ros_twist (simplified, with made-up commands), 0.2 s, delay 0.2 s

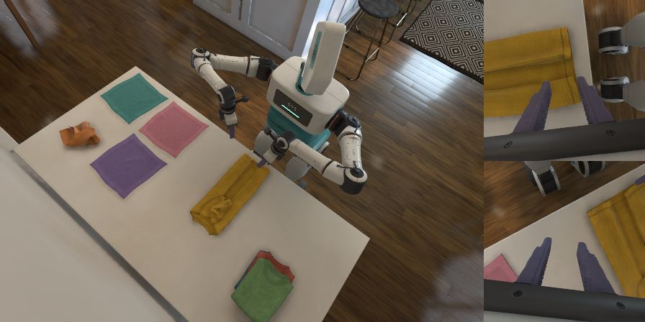R 350 -171 944, -6 11 -99, 53 85 6, 44. L 332 32 880, 8 -25 -97, -100 -7 -7, 46. Base. Camera 970 332 2128, -40 -26 -88, -67 73 9

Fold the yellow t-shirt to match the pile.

right_twist: {linear: {x: -0.014, y: 0.067, z: -0.043}, angular: {x: 0.15, y: 0.13, z: -0.53}}
right_gripper: {position: 0.044}
left_twist: {linear: {x: -0.006, y: 0.016, z: -0.002}, angular: {x: -0.13, y: 0.02, z: 0.00}}
left_gripper: {position: 0.046}
cmd_vel: {linear: {x: 0.000, y: 0.000}, angular: {z: 0.00}}
